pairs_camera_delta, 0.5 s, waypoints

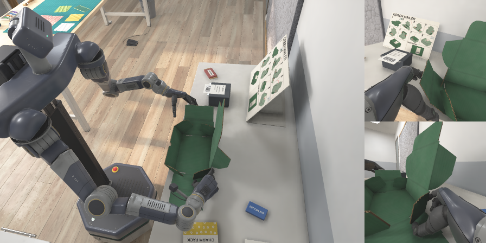R 92 238 1056, 2 -4 100, 76 -65 -4, 45, tips 25 8 122, 15 93 125, 6 44 74, -10 40 66, -22 40 59. L 17 -52 1248, 35 94 1, -93 35 -13, 96, tips 15 12 123, 21 -104 125, 4 -106 125, -13 -107 122, -28 -103 103. Base. Camera 973, -8 -67 -74

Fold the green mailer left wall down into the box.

R: position x=+0 y=+1 z=+1 rotation rx=-0.1 ry=+0.0 rz=+0.0 grip=+19 thumb thumb_x=-11 thumb_y=-20 thumb_z=-2 index index_x=+0 index_y=+0 index_z=+0 middle middle_x=+0 middle_y=+0 middle_z=+0 ring ring_x=+0 ring_y=+0 ring_z=+0 little little_x=+0 little_y=+0 little_z=+0 | L: position x=+0 y=+0 z=+0 rotation rx=+0.0 ry=+0.0 rz=+0.1 thumb thumb_x=+0 thumb_y=+0 thumb_z=+0 index index_x=+0 index_y=-1 index_z=-1 middle middle_x=+0 middle_y=+0 middle_z=+0 ring ring_x=+0 ring_y=+0 ring_z=+0 little little_x=+0 little_y=-1 little_z=+0 | base forward=+0 left=+0 turn_left=+0.0
